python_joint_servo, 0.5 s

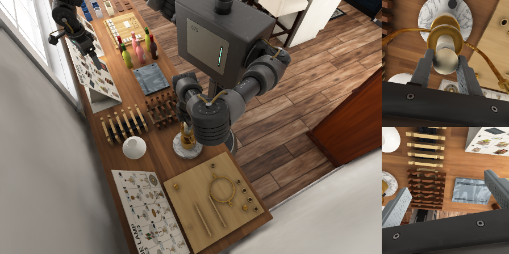R joints 139 40 -129 108 -75 33 149, 484 -345 464, 0 0 -100, 0 -100 0, 110. L joints 102 8 -110 134 -69 -3 -161, 341 89 249, 0 0 -100, 25 97 0, 34. Torso joints 867. Base. Camera 678 430 1079, -36 -33 -87, -69 72 0
right.servo_j([2.435, 0.703, -2.257, 1.888, -1.317, 0.573, 2.605])
right.gripper.move(0.110)
left.servo_j([1.780, 0.132, -1.915, 2.337, -1.198, -0.060, -2.812])
left.gripper.move(0.034)
torso.move(0.867)
base.move(0.000, 0.000, 0.000)

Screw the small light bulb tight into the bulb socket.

left.servo_j([1.778, 0.136, -1.915, 2.338, -1.197, -0.062, -2.821])
left.gripper.move(0.049)
